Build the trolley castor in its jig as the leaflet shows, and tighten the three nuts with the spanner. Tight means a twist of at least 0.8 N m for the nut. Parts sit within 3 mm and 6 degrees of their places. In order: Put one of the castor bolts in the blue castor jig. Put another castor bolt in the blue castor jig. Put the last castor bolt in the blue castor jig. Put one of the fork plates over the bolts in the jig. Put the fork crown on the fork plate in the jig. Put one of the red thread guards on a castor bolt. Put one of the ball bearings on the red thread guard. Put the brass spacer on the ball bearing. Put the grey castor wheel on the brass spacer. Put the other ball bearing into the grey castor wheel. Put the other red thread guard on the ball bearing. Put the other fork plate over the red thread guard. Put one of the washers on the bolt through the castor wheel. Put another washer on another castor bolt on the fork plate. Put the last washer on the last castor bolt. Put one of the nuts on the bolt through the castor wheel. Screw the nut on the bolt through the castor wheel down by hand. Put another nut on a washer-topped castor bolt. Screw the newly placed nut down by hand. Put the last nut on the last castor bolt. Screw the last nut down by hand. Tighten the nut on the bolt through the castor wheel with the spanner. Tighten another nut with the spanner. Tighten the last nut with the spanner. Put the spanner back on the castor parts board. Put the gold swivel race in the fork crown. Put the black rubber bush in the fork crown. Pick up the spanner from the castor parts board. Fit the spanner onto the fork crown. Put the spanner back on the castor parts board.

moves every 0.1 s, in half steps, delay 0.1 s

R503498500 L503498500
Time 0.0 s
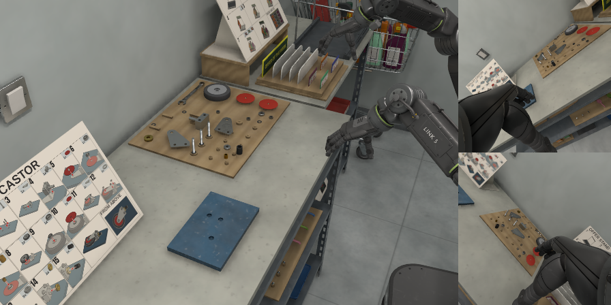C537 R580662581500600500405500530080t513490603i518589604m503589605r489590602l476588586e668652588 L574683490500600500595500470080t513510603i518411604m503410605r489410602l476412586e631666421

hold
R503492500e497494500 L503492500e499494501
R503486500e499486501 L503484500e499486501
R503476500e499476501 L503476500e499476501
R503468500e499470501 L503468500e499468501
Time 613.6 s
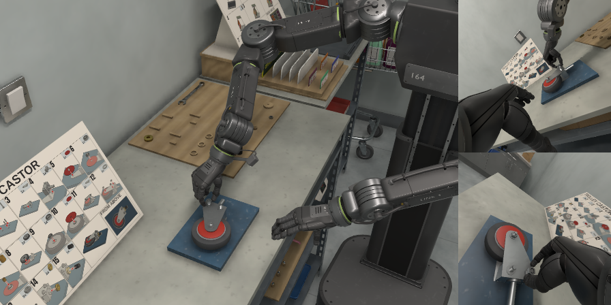C537 R486716482500600500421500439009t513524604i513554605m505536562r492534556l482533550e522644565 L537705441471596503595529490080t513510603i518411604m503410605r489410602l476412586e642645443

Rt500502500i500498500m499500500r499500500l501500500
Rt500502501i500499501m499500500l501500500
Rt500501500i500499500
Rt501507498i501493498m501500498r500500498l500500498
R503498503t501513495i502488495m501500497
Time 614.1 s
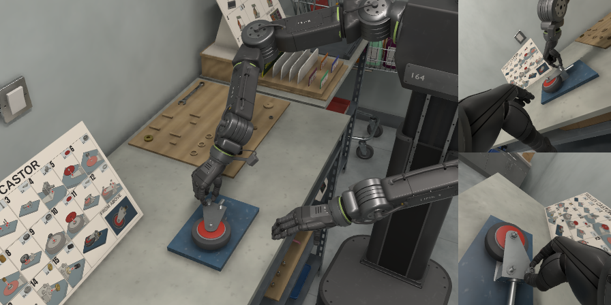C537 R486716482500600500421500439004t513527604i513550605m505536562r491534556l483533550e522644565 L537705441471596503595529490080t513510603i518411604m503410605r489410602l476412586e642645443

Rt501512496r500500497
Rt501513496i502488495m500500497l501500498
Ri502488496r500500498
R503496500m500500497r500500498l500500498
Rr500500498l500500498
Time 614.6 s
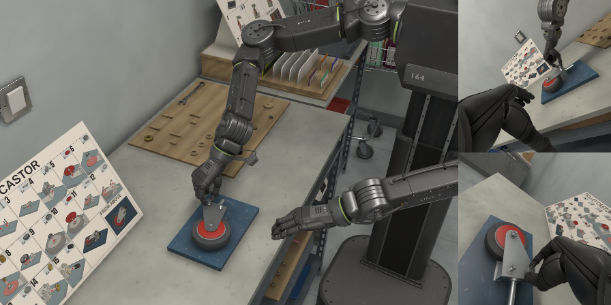C537 R486717482500600500421500439002t513528604i514549604m505537558r491534552l483533547e522644565 L537705441471596503595529490080t513510603i518411604m503410605r489410602l476412586e642645443

hold
Rm500500498r500500498l500501498
hold
hold
Rm500501498r500501498l500501499
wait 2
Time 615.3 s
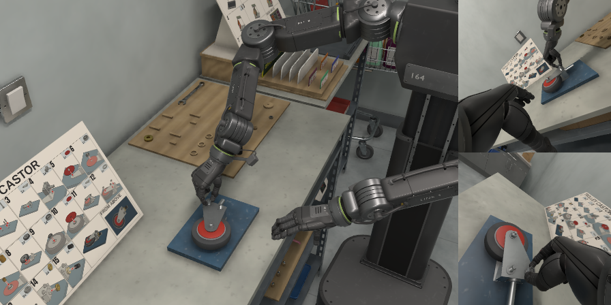C537 R486716482500600500421500439002t513528604i514549605m506537554r492534548l482535543e522644565 L537705441471596503595529490080t513510603i518411604m503410605r489410602l476412586e642645443

hold
hold
Rr500501499
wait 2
Rt501508497i501492497m500500501r500499501l500500501
Rt500496500i500504500m500500502r500499502
Rt498495500i501505500r500499503l500499502
Rt495497500i505503500m500500502
Rt492501500i508499500m500500502r500500502l501500502
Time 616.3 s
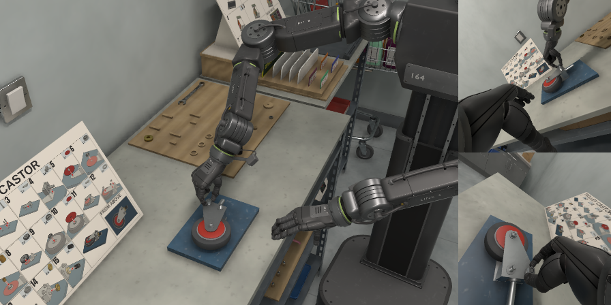C537 R486716482500600500421500439007t513525604i514552605m506538555r492534549l481535544e522644565 L537705441471596503595529490080t513510603i518411604m503410605r489410602l476412586e642645443

Rt491505500i509496500
Rt494506500i506495500m500500502r500500501
Rt501508500i500492499
Rt508512498i494487496r500500501
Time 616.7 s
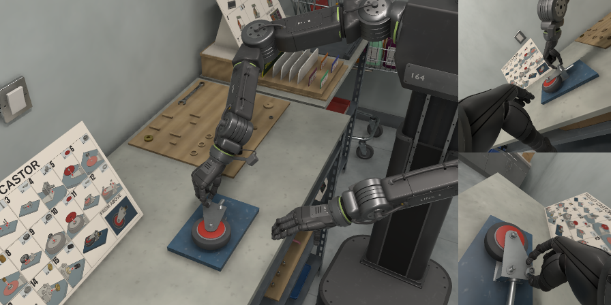C537 R486716482500600500421500439003t503528604i524549605m506538557r492534551l482534546e522644565 L537705441471596503595529490080t513510603i518411604m503410605r489410602l476412586e642645443

Rt512514496i493485494l500499501
Rt513509498i495490496
Rm500500501
Rt512510497i495489495
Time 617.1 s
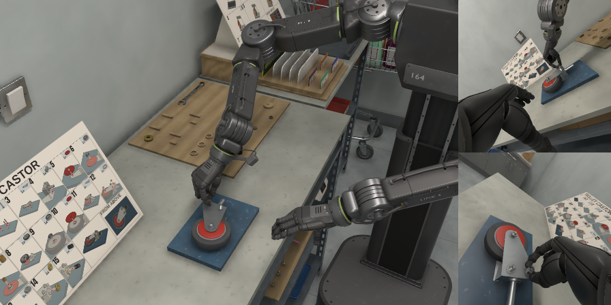C537 R486716482500600500421500439000t506532604i522545605m506538558r492534552l482534547e522644565 L537705441471596503595529490080t513510603i518411604m503410605r489410602l476412586e642645443

Rt511512495i496488494r500500501
Rt510514494
Rt510516493i498487493
Ri498486493
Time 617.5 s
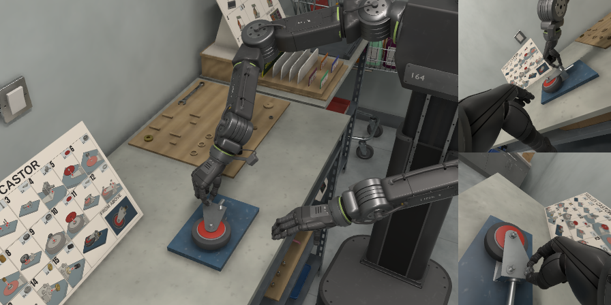C537 R486716482500600500421500439001t510529604i518547605m506537559r492534552l482533547e522644565 L537705441471596503595529490080t513510603i518411604m503410605r489410602l476412586e642645443

Rt507517493i498485493
hold
Rt501500499i500502500
Rt500496499i500505500
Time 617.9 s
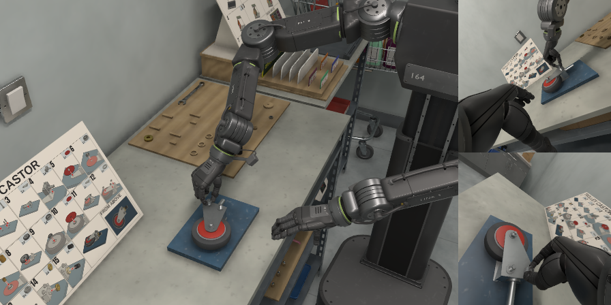C537 R486716482500600500421500439002t516528604i513548605m506538559r492534553l482533547e522644565 L537705441471596503595529490080t513510603i518411604m503410605r489410602l476412586e642645443

hold
Rt497497500i502503500
Rt491500500i506500500
Rt488503500i510497500
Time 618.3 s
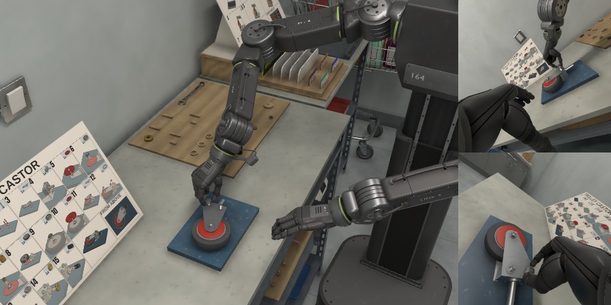C537 R486716482500600500421500439008t515525603i514553605m506538559r492534553l482533547e522644565 L537705441471596503595529490080t513510603i518411604m503410605r489410602l476412586e642645443

Rt489505500i509495500
Rt497507500i503493499
Rt506511499i497489498
Rt511514497i493486495
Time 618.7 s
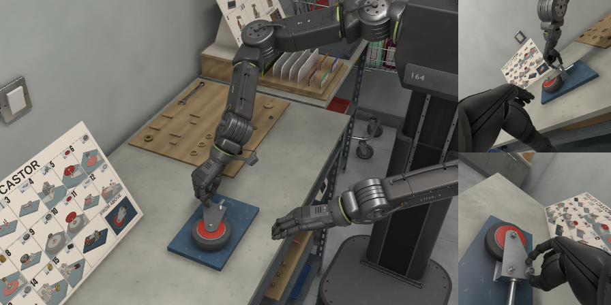C537 R486716482500600500421500439001t502529604i524548605m506538559r492534553l482533547e522644565 L537705441471596503595529490080t513510603i518411604m503410605r489410602l476412586e642645443

Rt513509498
Rt512509498
Rt512510497i497490496
Rt511512496i497490495
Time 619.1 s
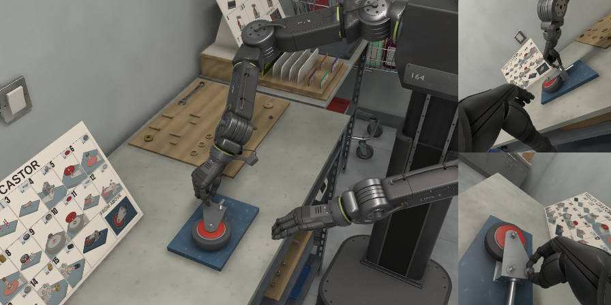C537 R486716482500600500421500439000t507530604i520545605m506538559r492534553l482533547e522644565 L537705441471596503595529490080t513510603i518411604m503410605r489410602l476412586e642645443

Rt511514494i497488494
Rt510515494
Rt509516493
Rt507517493i500485494
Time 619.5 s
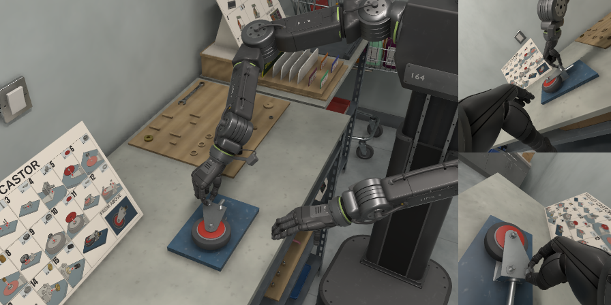C537 R486716482500600500421500439002t511528604i516548605m506538559r492534553l482533547e522644565 L537705441471596503595529490080t513510603i518411604m503410605r489410602l476412586e642645443

hold
Rt501500500i499501500
Rt500497500i500503500
Rt500496500i500505500
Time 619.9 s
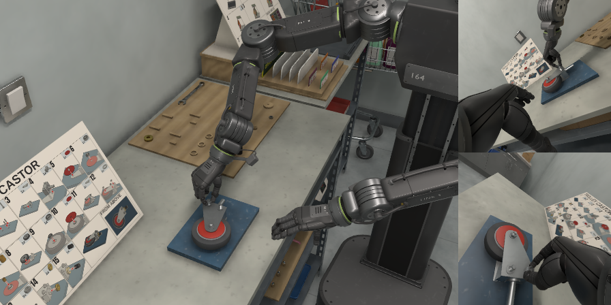C537 R486716482500600500421500439003t516528604i513549605m506538559r492534553l482533547e522644565 L537705441471596503595529490080t513510603i518411604m503410605r489410602l476412586e642645443

Rt498497499
Rt494499500i505501500
Rt489502500i509498500
Rt489505500i510495500
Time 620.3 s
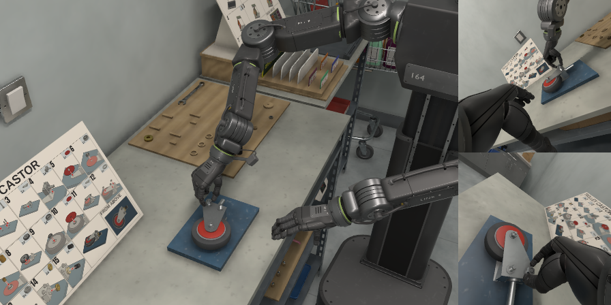C537 R486716482500600500421500439008t513524604i515554605m506538559r492534553l482533547e522644565 L537705441471596503595529490080t513510603i518411604m503410605r489410602l476412586e642645443

Rt494506499i506494499
Rt502509499i499491498
Rt509513498i494487496
Rt511514497i493486495
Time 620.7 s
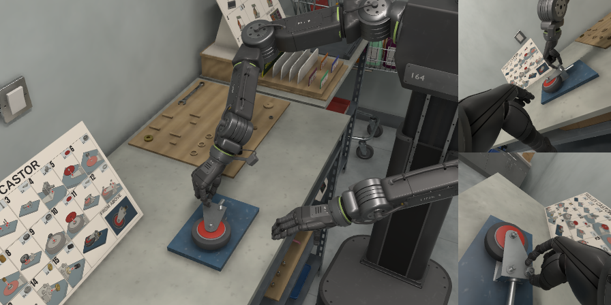C537 R486716482500600500421500439000t504530603i523546605m506538559r492534553l482533547e522644565 L537705441471596503595529490080t513510603i518411604m503410605r489410602l476412586e642645443

Rt512509498i495490496
Rt513509497
Rt513511496i499490495
Rt511514495i498489495
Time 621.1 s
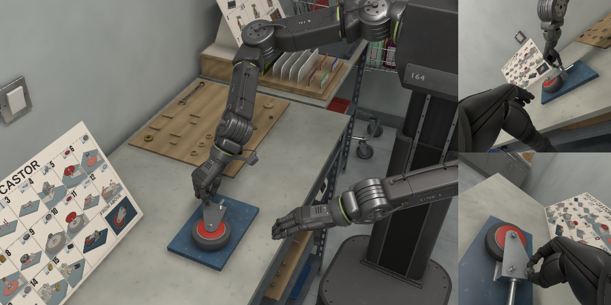C537 R486716482500600500421500439000t507529605i518546605m506538559r492534553l482533547e522644565 L537705441471596503595529490080t513510603i518411604m503410605r489410602l476412586e642645443

Rt509515494i498487494
Rt508516493i498485493
hold
hold
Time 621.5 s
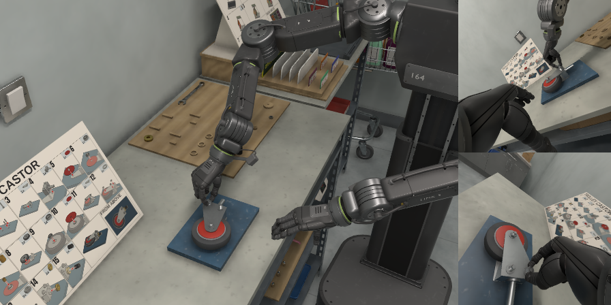C537 R486716482500600500421500439002t512528604i515548605m506538559r492534553l482533547e522644565 L537705441471596503595529490080t513510603i518411604m503410605r489410602l476412586e642645443

Rt504518493i503485494
R504498502t499499500i500502500
Rt499496500i499505500
Rt499496500
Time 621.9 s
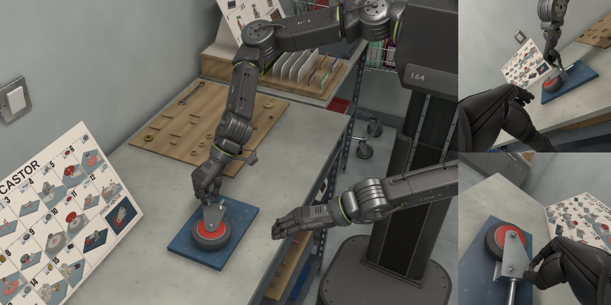C537 R486716482500600500421500439003t516528604i514549605m506538559r492534553l482533547e522644565 L537705441471596503595529490080t513510603i518411604m503410605r489410602l476412586e642645443

Rt496497500i503503500
Rt491500500i508500500
Rt488504500i510496500
Rt491506499i508494499
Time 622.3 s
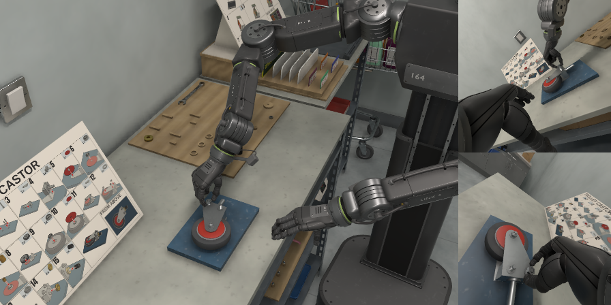C537 R486716482500600500421500439008t511524604i517553605m506538559r492534553l482533547e522644565 L537705441471596503595529490080t513510603i518411604m503410605r489410602l476412586e642645443

Rt499508499i502492499
Rt507511498i496489497
Rt511514497i493486495
R503498500t513509498i495489496
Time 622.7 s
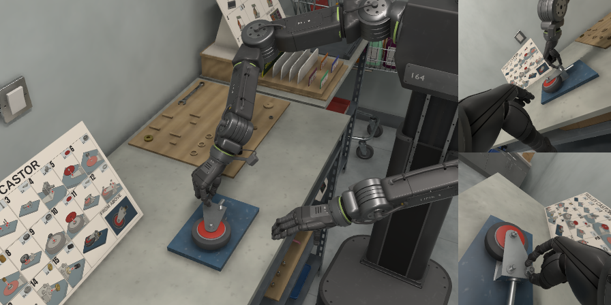C537 R486716482500600500421500439000t505532604i523545604m506538559r492534553l482533547e522644565 L537705441471596503595529490080t513510603i518411604m503410605r489410602l476412586e642645443

Ri496490496
Rt512510497i496490495
Rt511512496i496488494
Rt510514494
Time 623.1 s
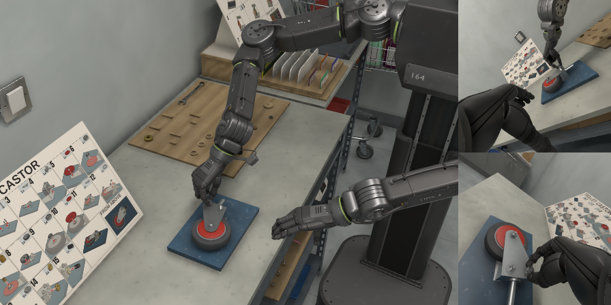C537 R486716482500600500421500439000t508530605i520546605m506538559r492534553l482533547e522644565 L537705441471596503595529490080t513510603i518411604m503410605r489410602l476412586e642645443

Ri497486493
Rt509516493
Ri498485493
hold
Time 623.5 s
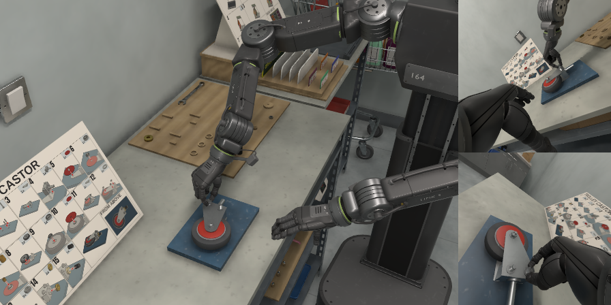C537 R486716482500600500421500439002t511528604i515548605m506538559r492534553l482533547e522644565 L537705441471596503595529490080t513510603i518411604m503410605r489410602l476412586e642645443

Rt501500499i499501500
Rt500497500i497504500
Rt500496500i497505500
Rt498497500i501503500
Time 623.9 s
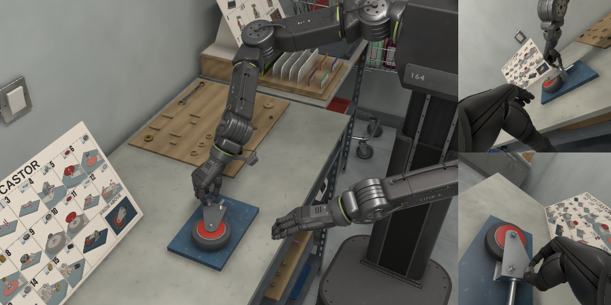C537 R486716482500600500421500439005t515527604i514551605m506538559r492534553l482533547e522644565 L537705441471596503595529490080t513510603i518411604m503410605r489410602l476412586e642645443

Rt493499500i506501500
Rt489503500i510497500
Rt489505500i509495500
Rt495507499i504494499
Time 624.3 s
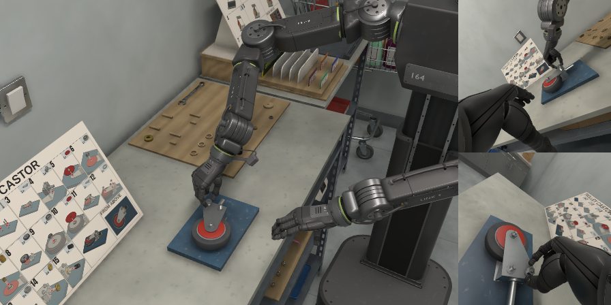C537 R486717482500600500421500439007t508525604i519553605m506538559r492534553l482533547e522644565 L537705441471596503595529490080t513510603i518411604m503410605r489410602l476412586e642645443

Rt504510498i497490497
Rt511513497i494486495
Rt511513497i494486495
Rt512509498i495490496
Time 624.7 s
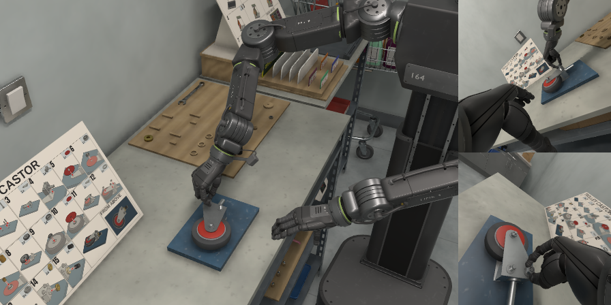C537 R486717482500600500421500439000t505532603i522545604m506538559r492534553l482533547e522644565 L537705441471596503595529490080t513510603i518411604m503410605r489410602l476412586e642645443

hold
Rt513511496
Rt512513495i498488494
Rt510515494
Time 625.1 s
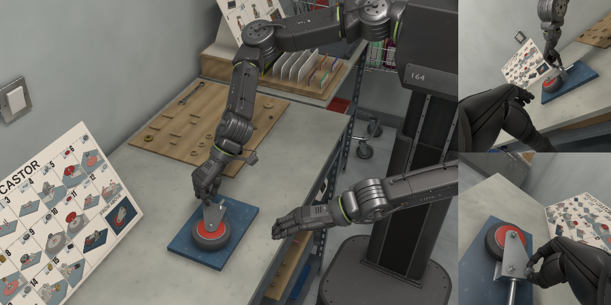C537 R486716482500600500421500439000t508529605i519547605m506538559r492534553l482533547e522644565 L537705441471596503595529490080t513510603i518411604m503410605r489410602l476412586e642645443

Rt509516493i498486493
Ri498485493
Rt507517493
hold
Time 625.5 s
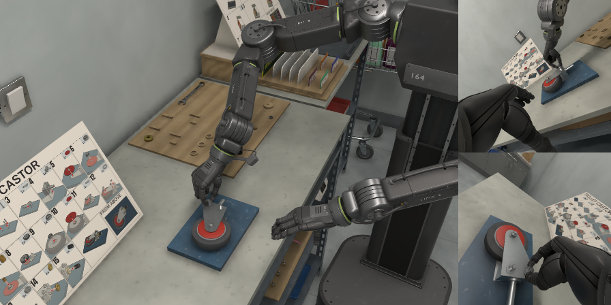C537 R486716482500600500421500439001t512529604i517548605m506538559r492534553l482533547e522644565 L537705441471596503595529490080t513510603i518411604m503410605r489410602l476412586e642645443

Rt502498500i496503500
Rt503495500i496506500
Rt502496500
Rt496498500i503502500
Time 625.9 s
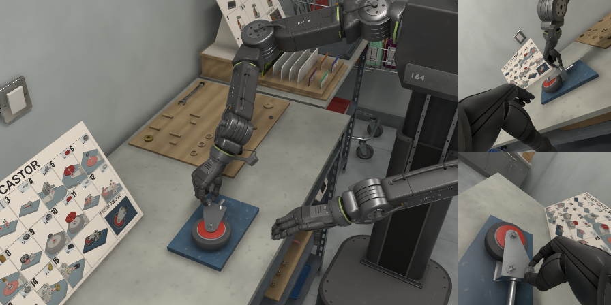C537 R486716482500600500421500439005t514526604i514551605m506538559r492534553l482533547e522644565 L537705441471596503595529490080t513510603i518411604m503410605r489410602l476412586e642645443

Rt490501500i508499500
Rt488504500i510496500
Rt492506499i507494499
Rt501509499i501492498
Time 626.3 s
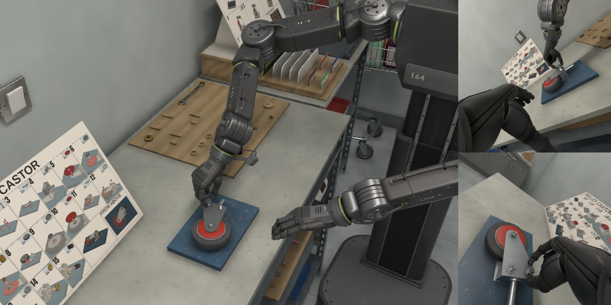C537 R486717482500600500421500439006t506526604i521552605m506538559r492534553l482533547e522644565 L537705441471596503595529490080t513510603i518411604m503410605r489410602l476412586e642645443

Rt508513498i495487496
Rt512514497i493485495
Rt513509498i495490496
hold
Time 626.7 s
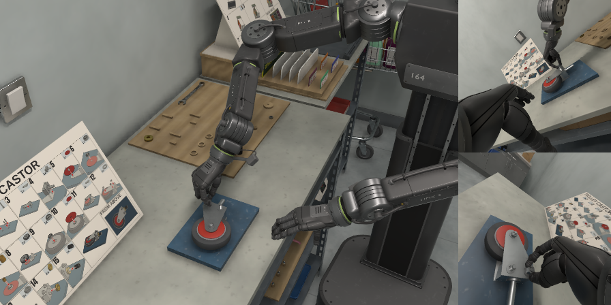C537 R486716482500600500421500439000t505533604i521545605m506538559r492534553l482533547e522644565 L537705441471596503595529490080t513510603i518411604m503410605r489410602l476412586e642645443

Rt512510497
Rt511512495i496488494
Rt510514494
Ri496486493
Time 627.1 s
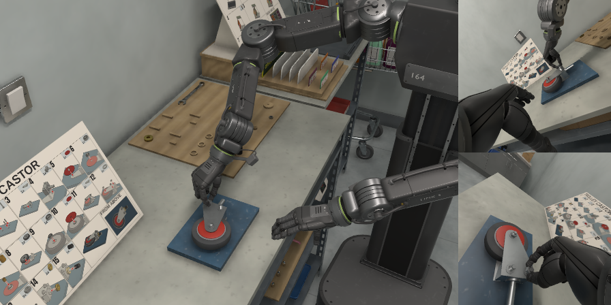C537 R486716482500600500421500439000t509530605i520546605m506538559r492534553l482533547e522644565 L537705441471596503595529490080t513510603i518411604m503410605r489410602l476412586e642645443

Rt508516493
Rt507517493
Rt505518493i503485494
Rt500500499i500502500
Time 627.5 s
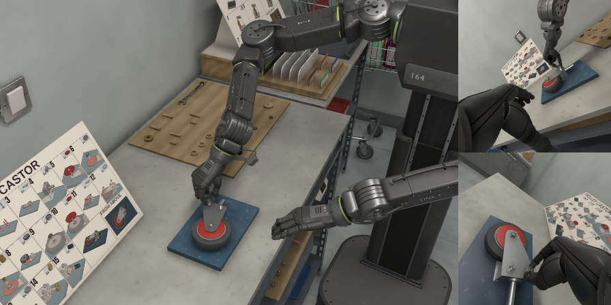C537 R486716482500600500421500439002t515528604i513548605m506538559r492534553l482533547e522644565 L537705441471596503595529490080t513510603i518411604m503410605r489410602l476412586e642645443

Rt499496499i499505500
hold
Rt497497500i502503500
Rt492500500i507500500
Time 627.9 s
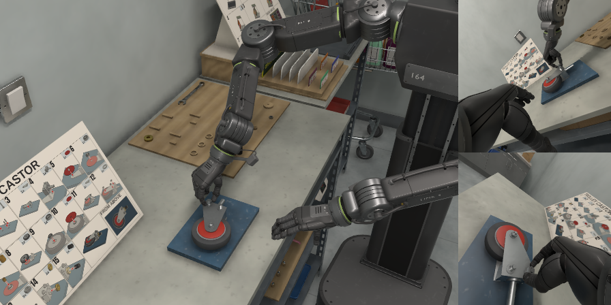C537 R486716482500600500421500439007t515525603i513552605m506538559r492534553l482533547e522644565 L537705441471596503595529490080t513510603i518411604m503410605r489410602l476412586e642645443

Rt488503500i510497500
Rt489505500i509495500
Rt497507500i503493499
Rt506511499i497489497
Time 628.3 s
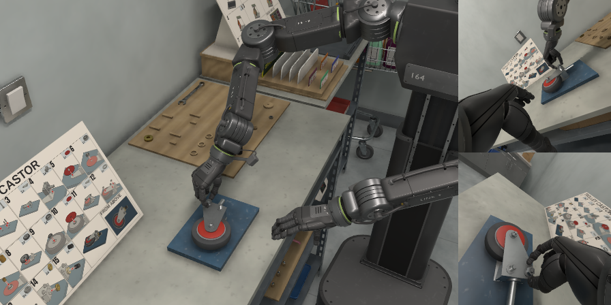C537 R486716482500600500421500439004t503527604i523550605m506538559r492534553l482533547e522644565 L537705441471596503595529490080t513510603i518411604m503410605r489410602l476412586e642645443

Rt511514497i493486495
Rt513509498
Rt512509498i495490496
Rt512510497
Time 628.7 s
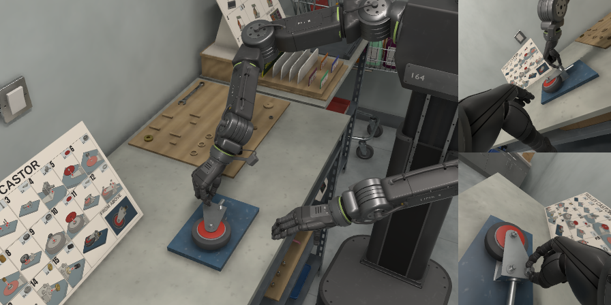C537 R486716482500600500421500439000t505532604i520545605m506538559r492534553l482533547e522644565 L537705441471596503595529490080t513510603i518411604m503410605r489410602l476412586e642645443

Rt511512496i497489495
Rt510514494i498488494
Rt509516494i498487494
Rt508517493i499486493
